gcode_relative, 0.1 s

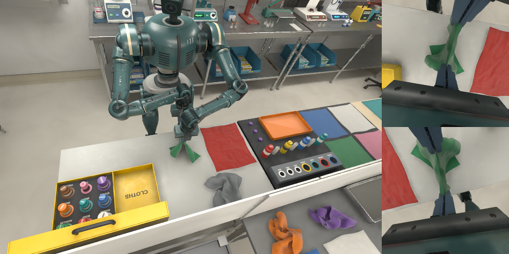R 325 -11 134, 14 -2 -99, -9 -100 1, 2. L 426 -23 134, -16 3 -99, 10 100 1, 2. Base. Camera 961 -267 961, -57 28 -77, 30 94 13

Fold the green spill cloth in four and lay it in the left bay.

T1 G91 G1 X4.8 Y-0.4 Z0.4 A0.0 B0.0 C0.0 S0.0
T2 G91 G1 X4.9 Y-0.7 Z0.4 A0.0 B0.0 C0.0 S0.3
